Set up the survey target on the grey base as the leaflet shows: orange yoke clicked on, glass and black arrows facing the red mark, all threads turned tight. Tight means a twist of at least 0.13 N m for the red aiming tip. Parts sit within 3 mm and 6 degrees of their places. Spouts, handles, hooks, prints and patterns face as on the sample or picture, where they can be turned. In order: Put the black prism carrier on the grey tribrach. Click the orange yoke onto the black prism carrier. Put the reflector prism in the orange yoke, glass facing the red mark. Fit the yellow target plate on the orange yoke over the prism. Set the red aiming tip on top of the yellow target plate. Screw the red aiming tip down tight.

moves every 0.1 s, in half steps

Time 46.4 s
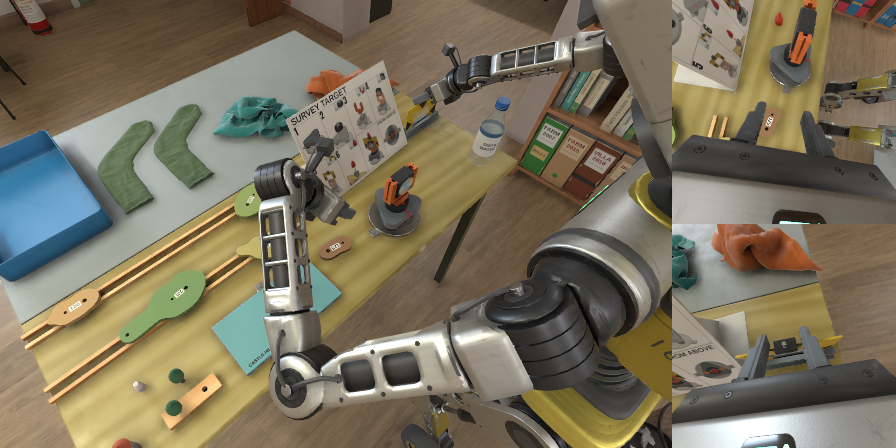C554 R560670487453571552574500567042e642598426 L501650368545579542568500427048e488637281

hold
R500500500500500500460
R500500500500500500460
R500500500500500500473
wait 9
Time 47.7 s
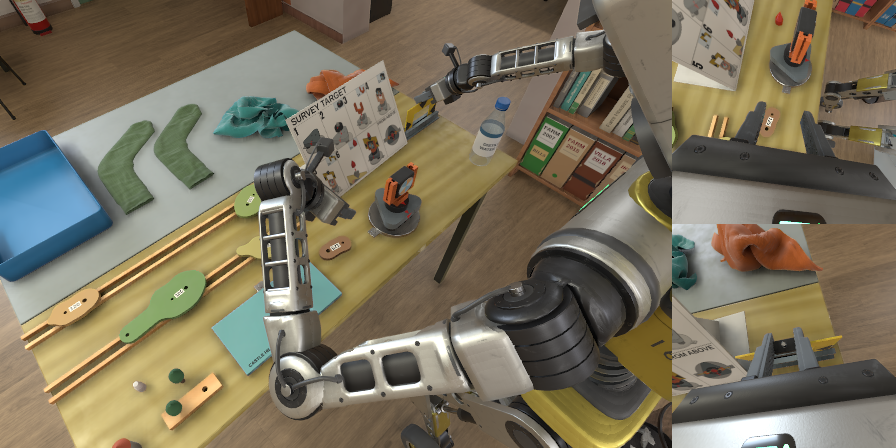C554 R560670487453571552574500567027e642598426 L501650368545579542568500427048e488637281

R500488502
R500472502
R500450498
R499432494e518460496
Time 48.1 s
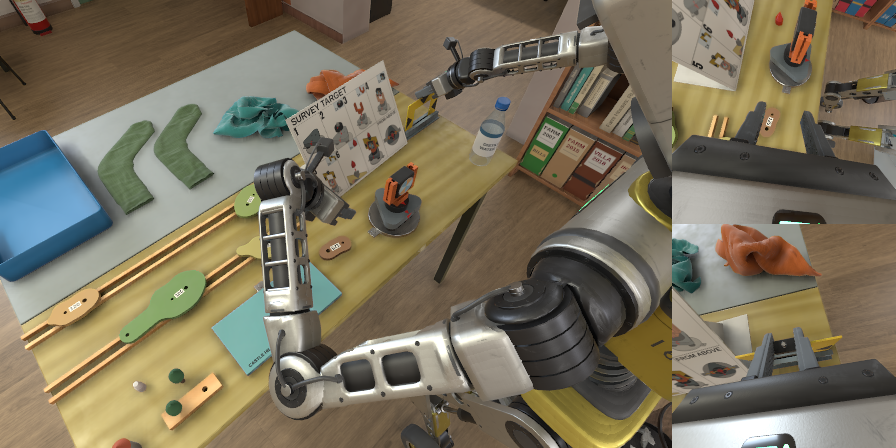C554 R560664487453571552574500567027e644596426 L501650368545579541568500427048e488637281

R504422478e530452493
R509416461
R512414451500500502500
R509412445
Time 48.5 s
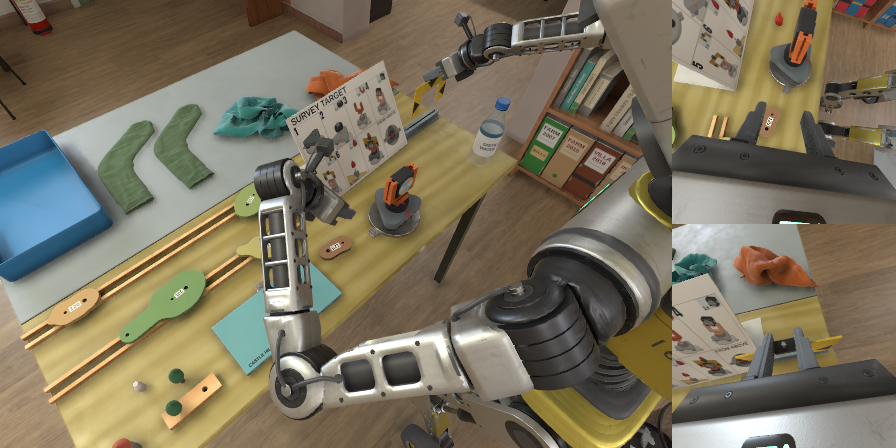C554 R562646480452571552574500567027e652586424 L501650368545579542568500427048e488637281

R505416437
R500424428e527464486
R495438418500500500500
R486452409
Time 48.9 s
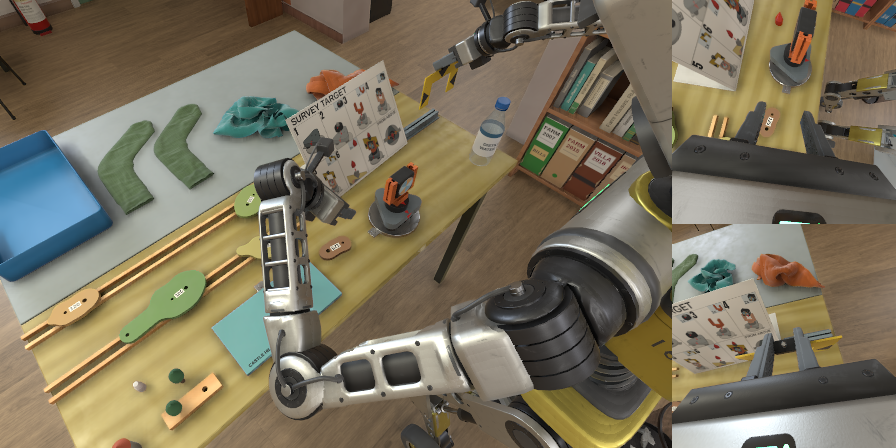C554 R562629464452571552574501568027e659579421 L501650368545579542568500427048e488637281

R478472404
R471486400502500500500
R469494398e464476501
R469498398e454472500
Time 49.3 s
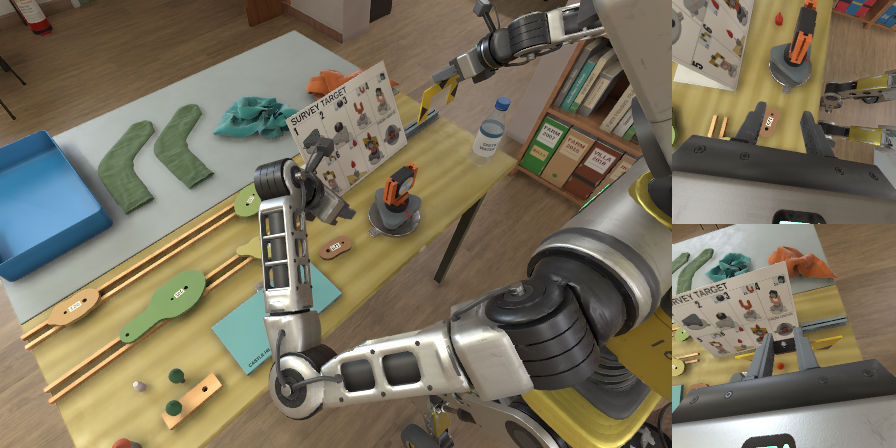C554 R557625442452570553574500567027e654575421 L501650368545579541568500427048e488637281

R467500398500498502500e446474501
R467500400e438478499
R465500401e425476494
R460500403e411474487
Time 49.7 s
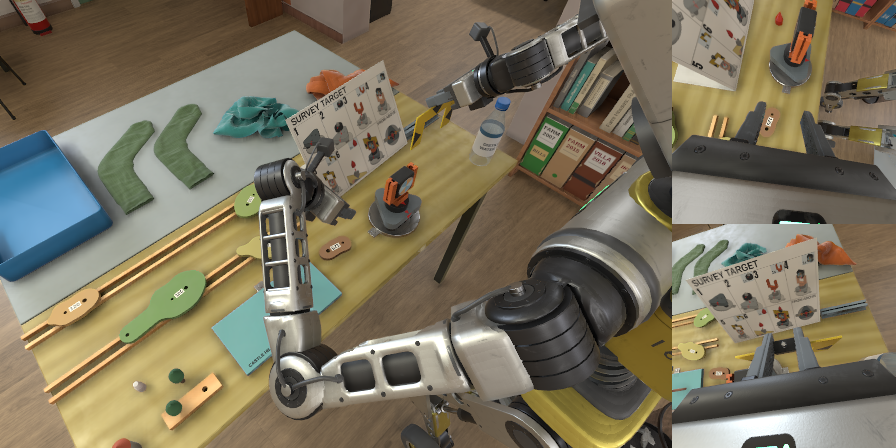C554 R550625419451570553573500568027e640569420 L501650368545579541568500427048e488637281

R448498410e400476482
R437500419e396484477
R436504435e405492472
R445510448
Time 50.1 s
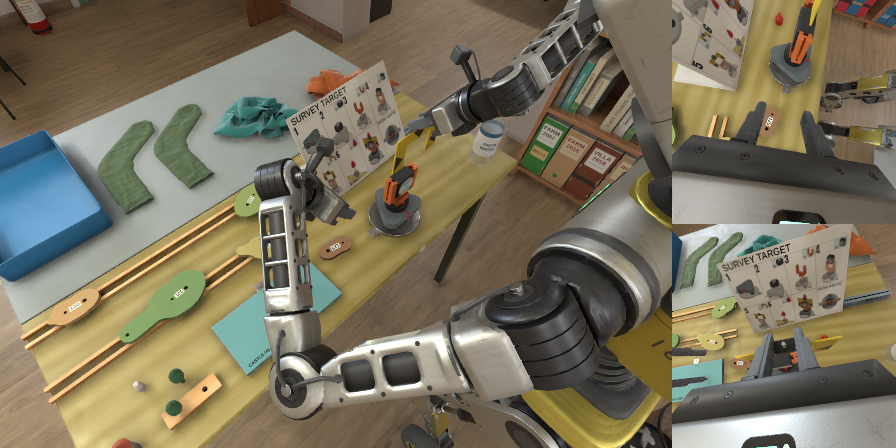C554 R537625402451570553573500568027e618565415 L501650368545579541568500427048e488637281

R465514471
R487516489502500502500
R498512498 L500500502
hold
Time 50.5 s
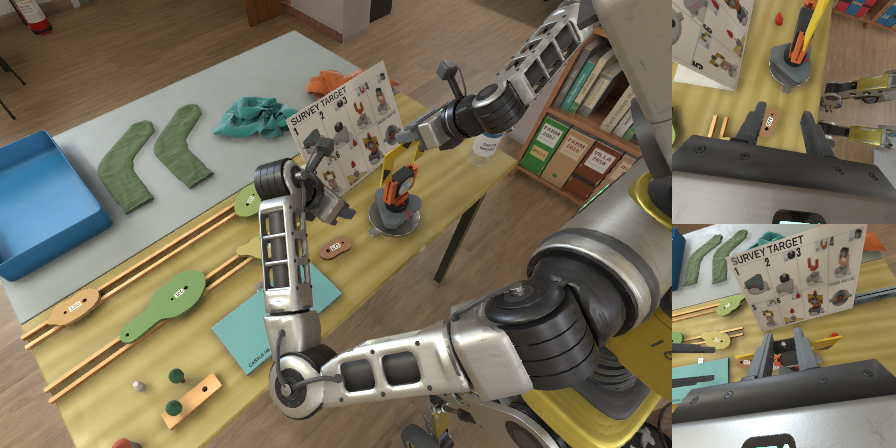C554 R532628397451569553574500568027e611567413 L501650368545579541568500427048e488637281

hold
hold
R502502500
R502504500498498500500
R500508500
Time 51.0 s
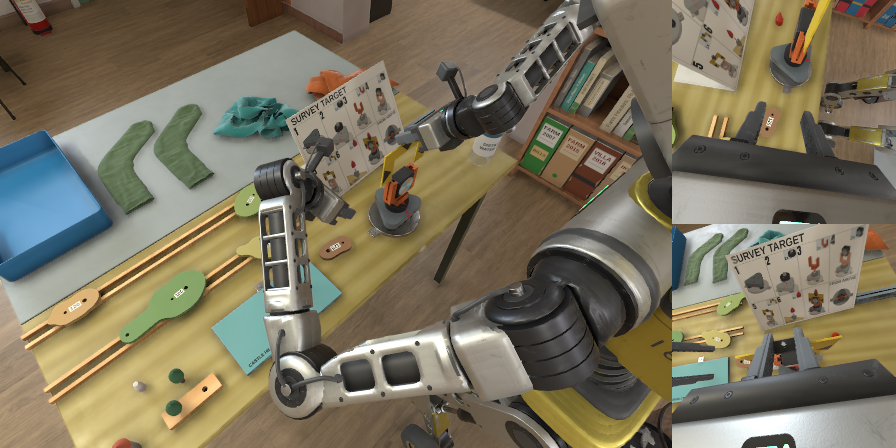C554 R532629397450569552573501568027e611567413 L501650368545579542568500427048e488637281

R500512500
R500514500
R502512500
R502508500
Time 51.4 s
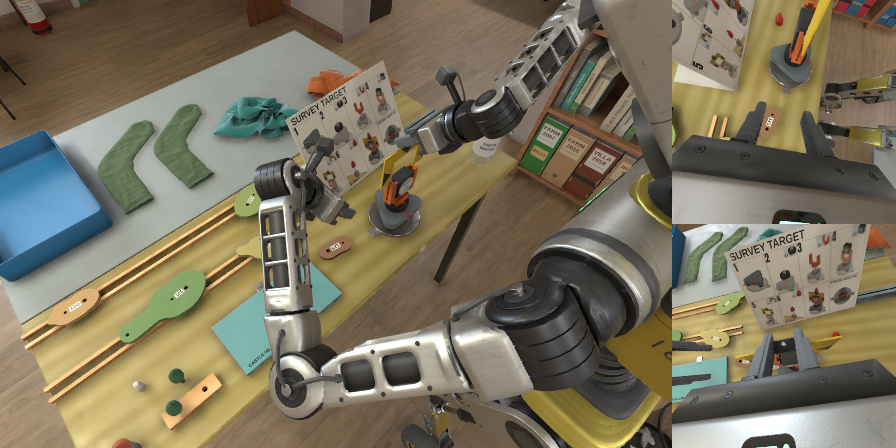C554 R533631397450569553573500569027e611568414 L501650368545579542568500427048e488637281

hold
R500508500
hold
hold
R500502502 L500500500
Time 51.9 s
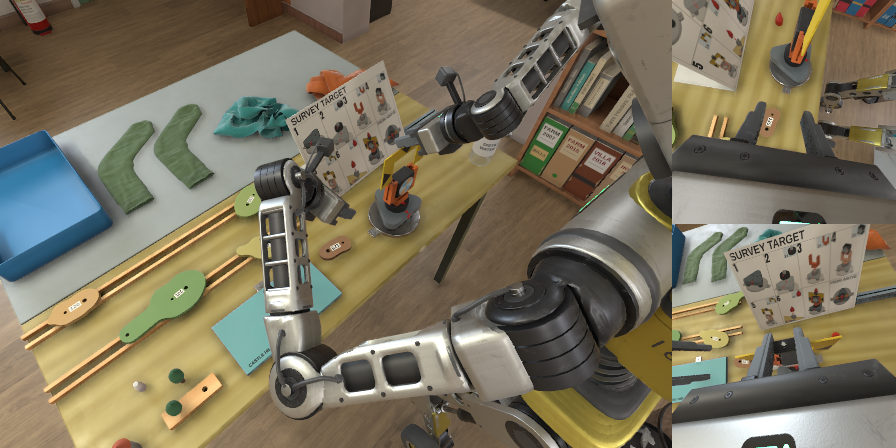C554 R533631397450569553573500569027e610568414 L501650368545579542568500427048e488637281

R500496502
R500492502
R500488500
R500490498
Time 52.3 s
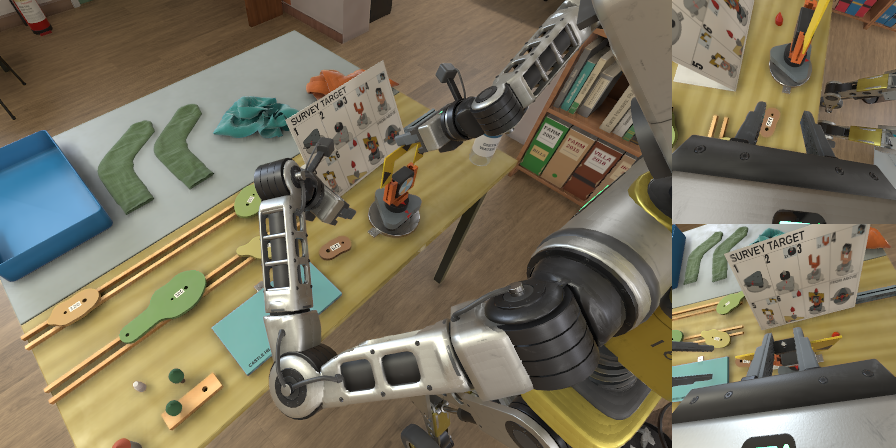C554 R533629398450569552573501569027e611568414 L501650368545579542568500427048e488637281

hold
hold
hold
R500506500
R500512500
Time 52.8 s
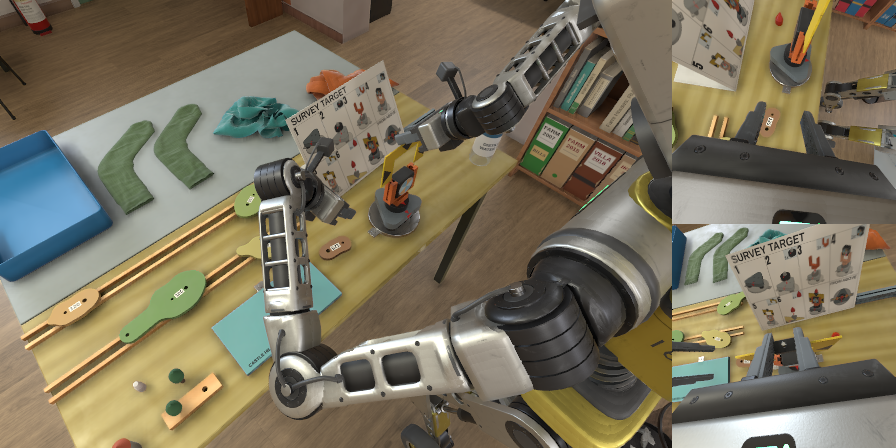C554 R532629397450569552573501568027e611568414 L501650368545579542568500427048e488637281

R500514500
R500512500
hold
hold
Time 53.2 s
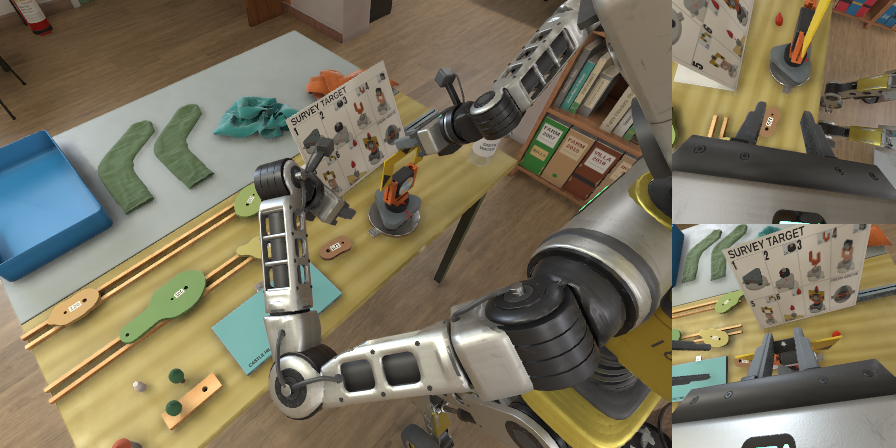C554 R533632397451570552573501569027e610569414 L501650368545579542568500427048e488637281

R500500500
hold
R500502500
R500510500e496498498
R500518500
R500528500
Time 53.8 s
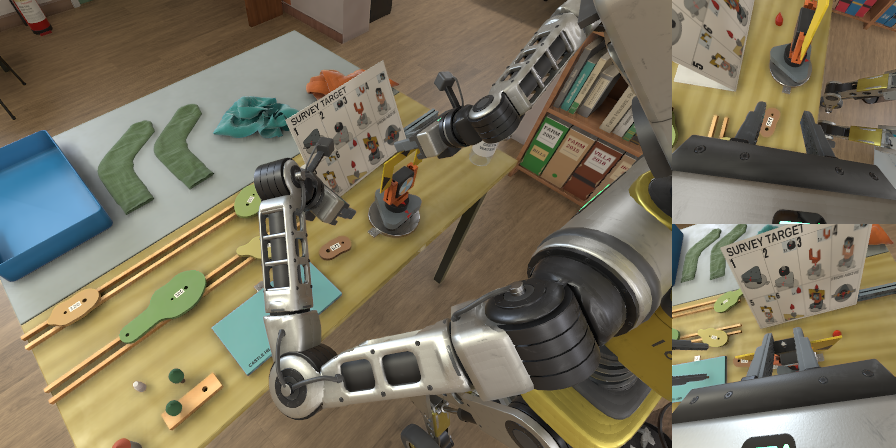C554 R533634397450569552573501568027e610569414 L501650368545579542568500427048e488636281

R500540500
R500542500
R500538500502498500500
R500528500
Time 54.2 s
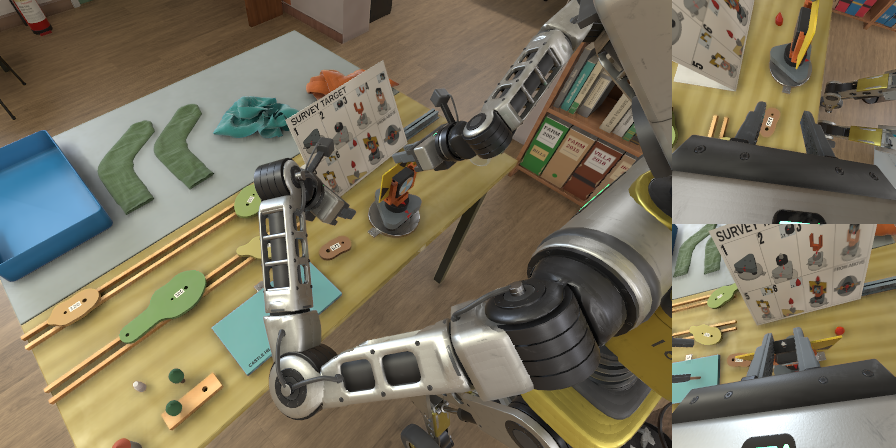C554 R533643397450569552573500569027e607575415 L501650368545579542568500427048e488636281

R500518500500500500500
R500510502
R500508502
hold
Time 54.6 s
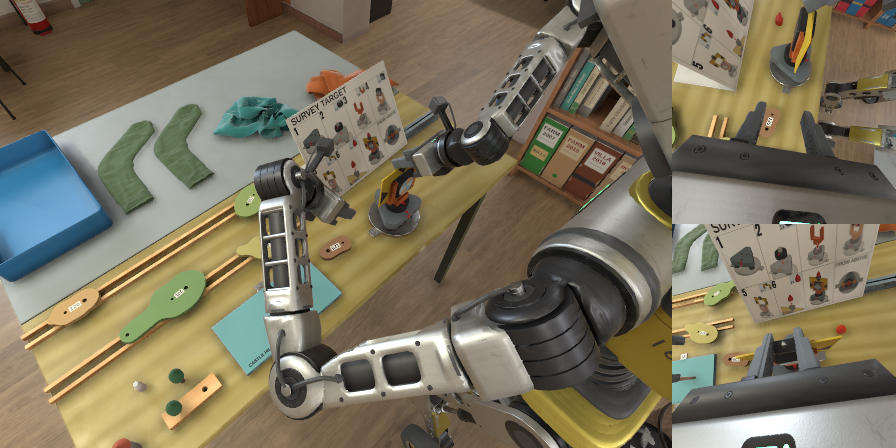C554 R533646397450569552573500569027e606577415 L501650368545579542568500427048e488636281

hold
R498502500500500500517
hold
hold
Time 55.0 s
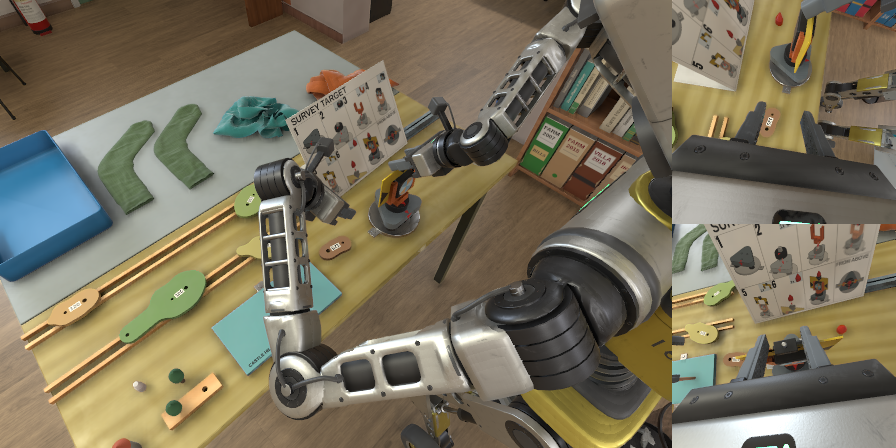C554 R532646397450569552573500569044e606577415 L501650368545579542568500427048e488637281

hold
R502496500
R504488496e504486498
R507476491e506478496
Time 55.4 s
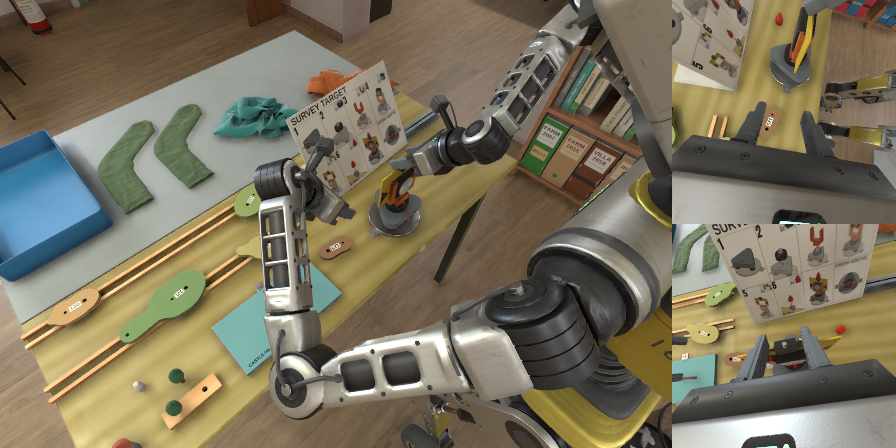C554 R533644397450569552573500569044e606576415 L501650368545579541568500427048e488637281

R517458487498500498500e518466496
R523444490498498496500e532462501
R525456516491494489500
R528478548482492481500
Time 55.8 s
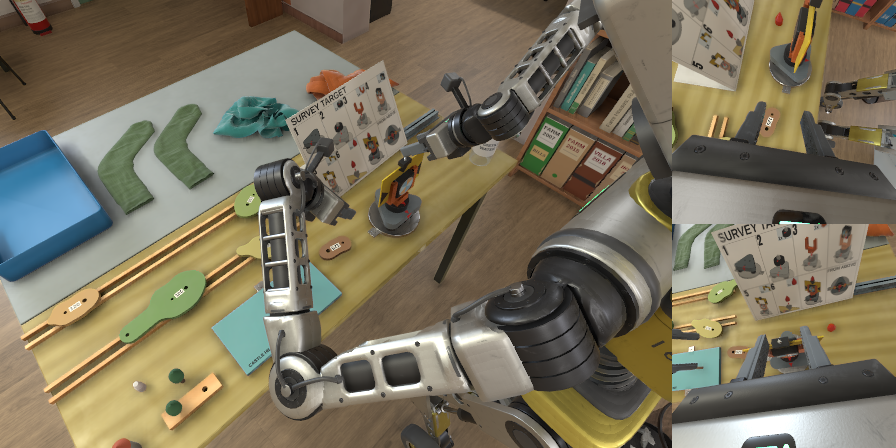C554 R538635398453575547570499571044e614569416 L501650368545579542568500427048e488637281

R528494572478490478500
R528502588478490476503
R530510594478490476500
R530518594478488476500
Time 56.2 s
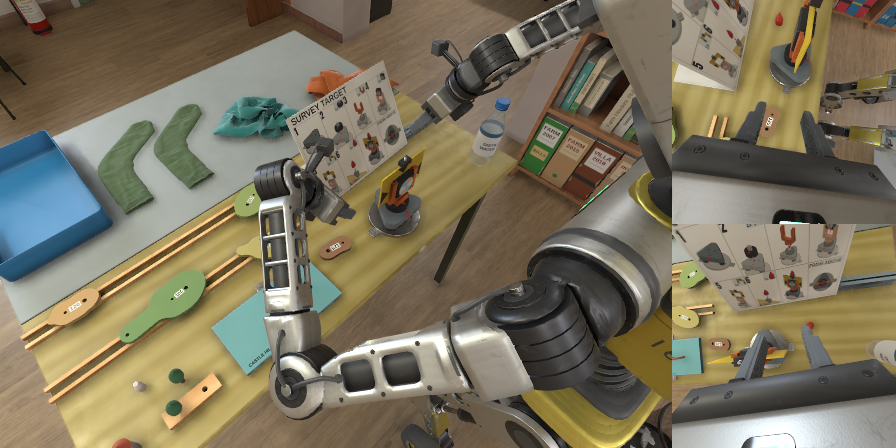C554 R545636418465589529565500576047e631572421 L501650368545579542568500427048e488637281

R527540580480488476500
R523566562482488473500
R517590539484488473500e475540508
R511602517484490477500e464542505
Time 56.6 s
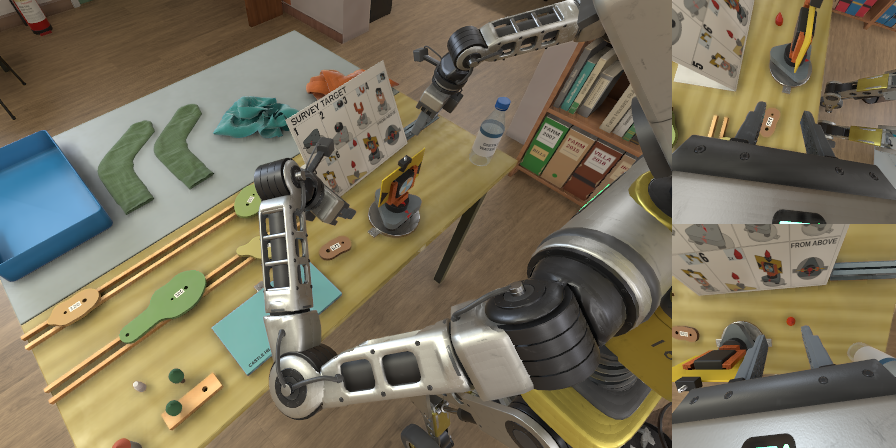C554 R549652429481597513558500582047e631580423 L501650368545579542568500427048e488637281

R506606505486490479500
R506604503488492481500
R506598503489492483500
R506586503491494483500
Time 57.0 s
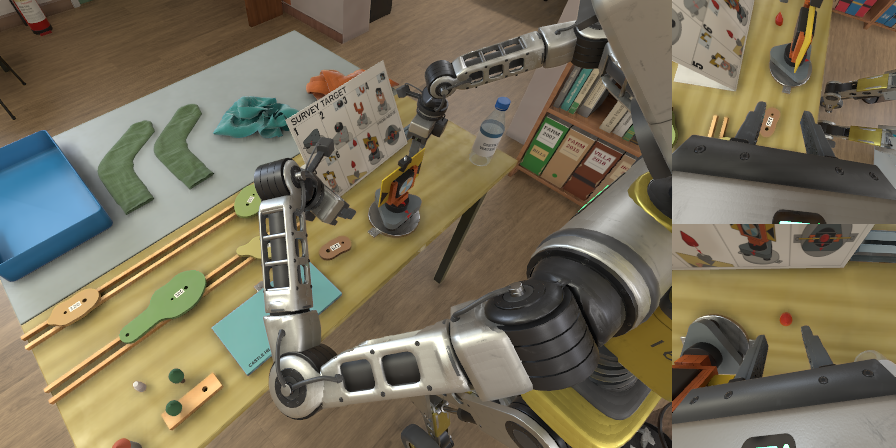C554 R551674430495600503553500585047e622592424 L501650368545579542568500427048e488637281

R504560504493496489500
R502534502496496494500
R502514500
hold
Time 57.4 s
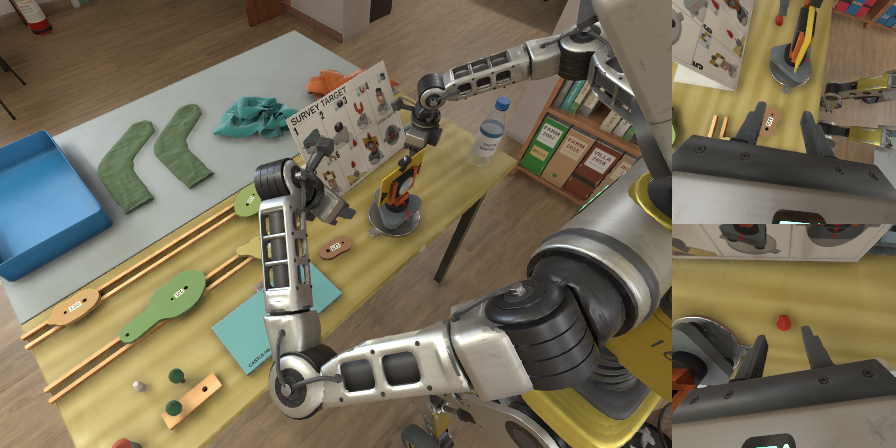C554 R551681430500600500551501586047e618598423 L501650368545579542568500427048e488637281

R500500500
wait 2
R500508500
R500518500
R500532500500500498500
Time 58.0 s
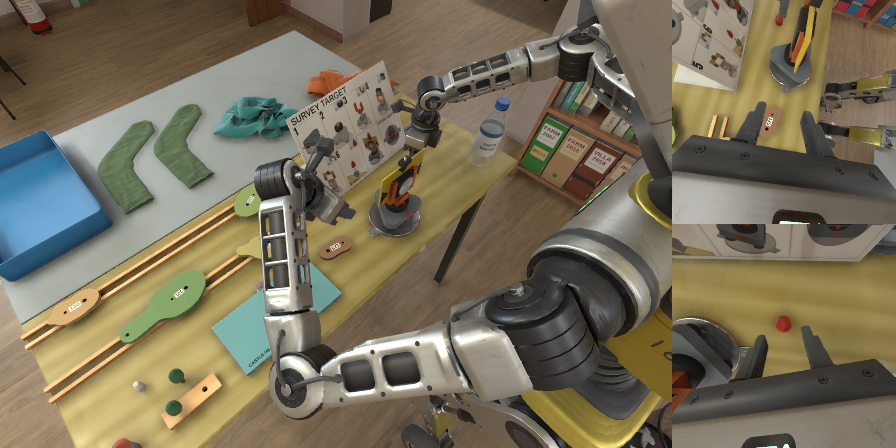C554 R551683430499600500551500586047e617599423 L501650368545579542568500427048e488637281

R498540500500502498495
R498538500
R500532500500500500496
R500524502
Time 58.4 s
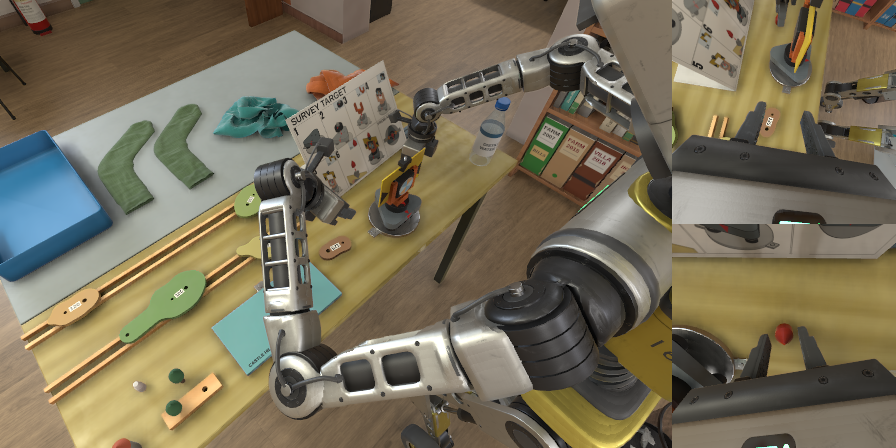C554 R551691430500600500552500586038e615604422 L501650368545579542568500427048e488637281

R500518500
R500510500
hold
hold
hold
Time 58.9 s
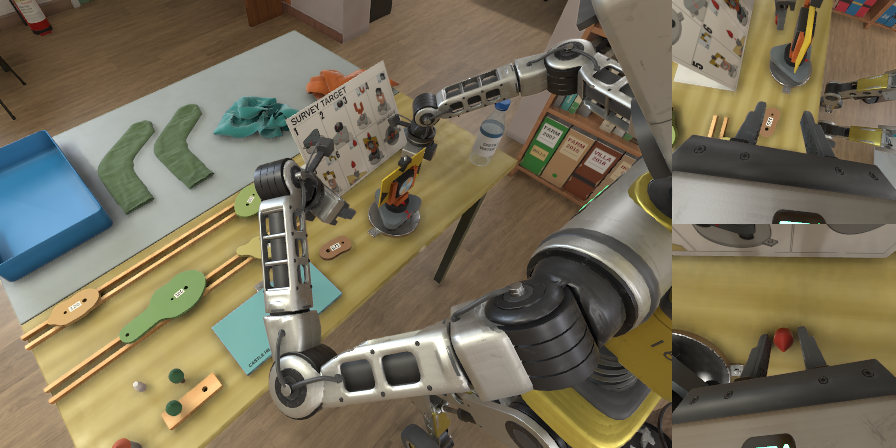C554 R551693431500600500551500586038e614606421 L501650368545579542568500427048e488637281

R500498500500500500462
hold
R500500500
hold
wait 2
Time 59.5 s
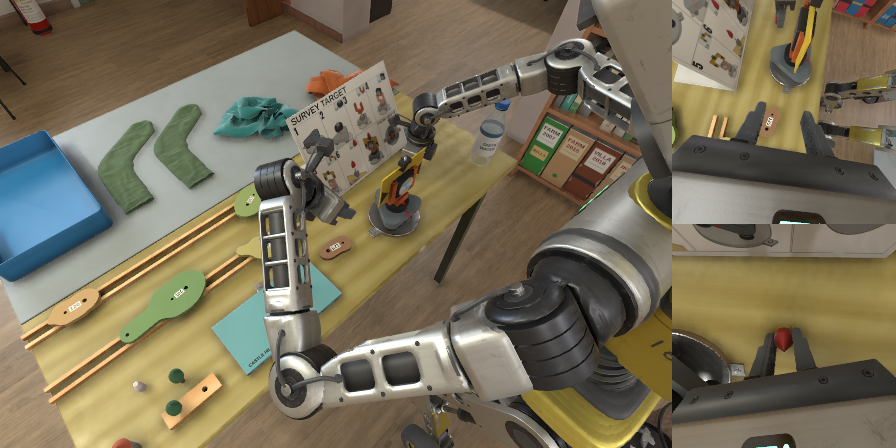C554 R551693431500600500551500586023e614606421 L501650368545579542568500427048e488637281

R500488498
R500472498
R498446496500496502500
R497424492500490500500
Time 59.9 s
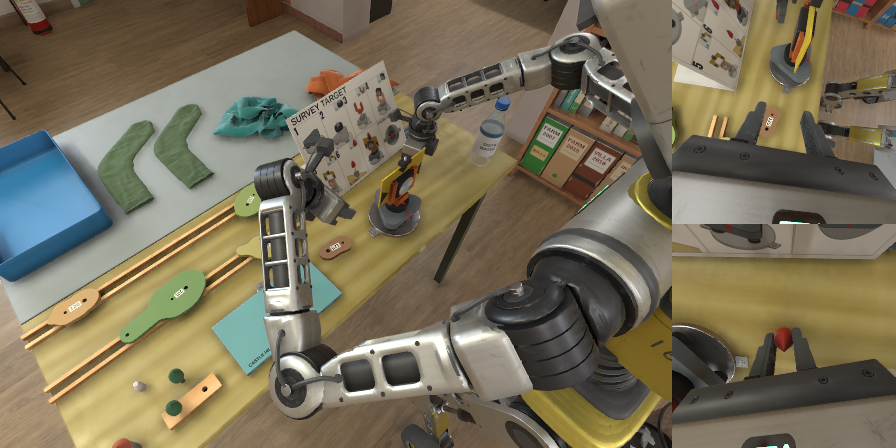C554 R551687430500600500550500586023e616602422 L501650368545579542568500427048e488637281

R495406486500486500500e510442503 Le500498500
R493398483500482500500
R493396483500482498500
R493398483500482498500
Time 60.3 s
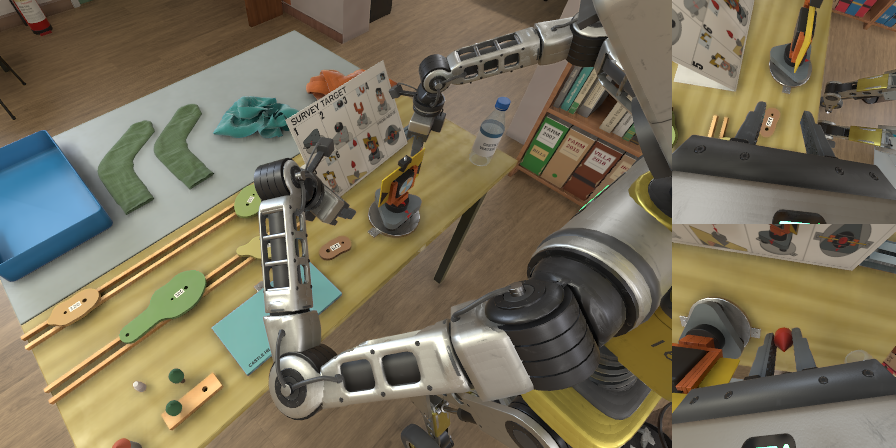C554 R549665427500600500539500592023e619589423 L501650368545579542568500427048e488637281

R493396483500482500500
R490398479500482500500
R485406465498478498500
R476420448498474498500
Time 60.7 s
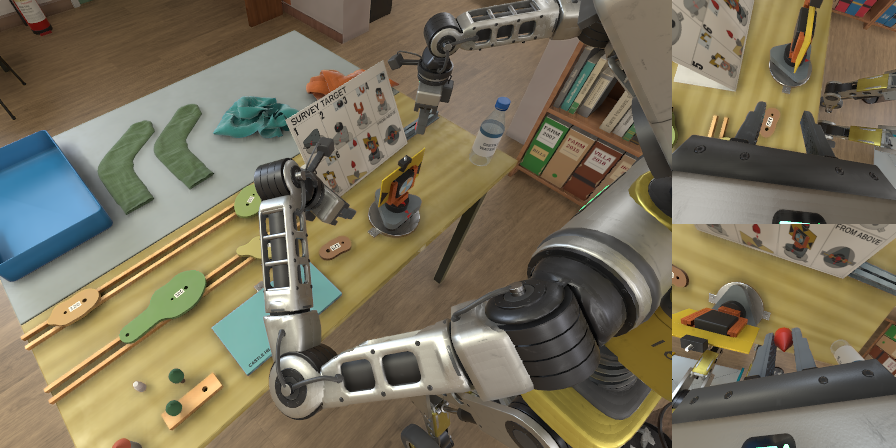C554 R547643421500600500525500597023e619579421 L501650368545579542568500427048e488637281

R466446429500472500500
R461474413500470500500
R460492411500468500500e452486476
R463498419500468500500e452488474
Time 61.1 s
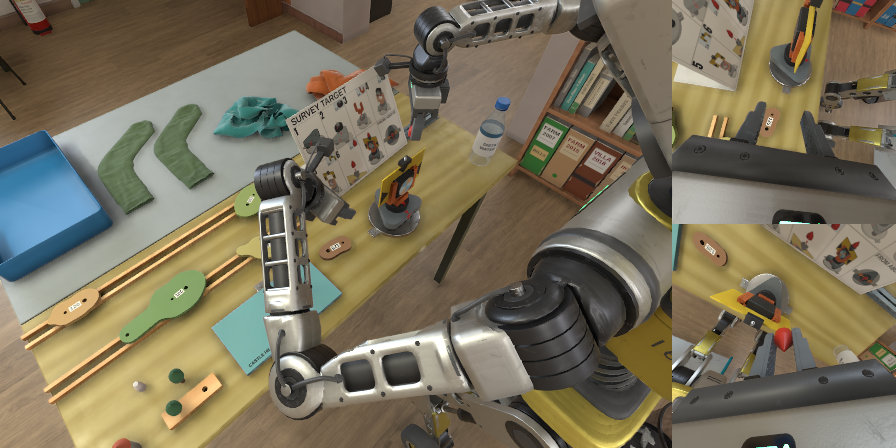C554 R539635403500600500502500600023e610575416 L501650368545579541568500427048e488637281

R475504444500470500500
R485510469498474500500
R495516488498484500500
R498518496
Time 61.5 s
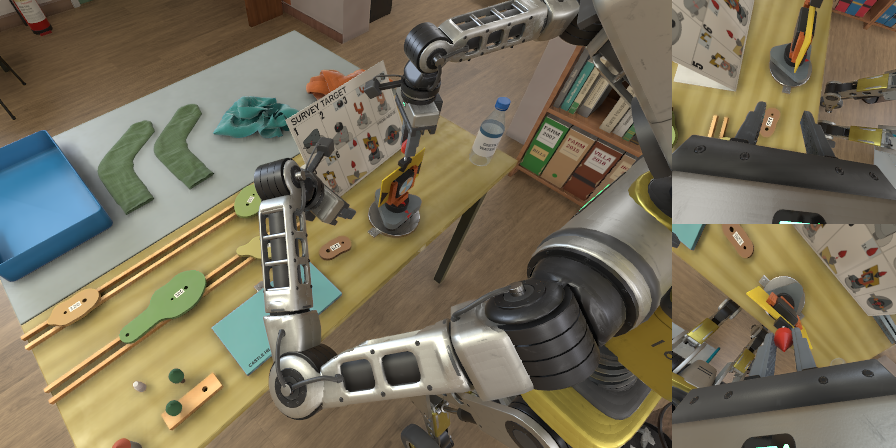C554 R535637395501600500483500599023e604575413 L501650368545579541568500427048e488637281

R500512500
R500504500
hold
hold
R500502500
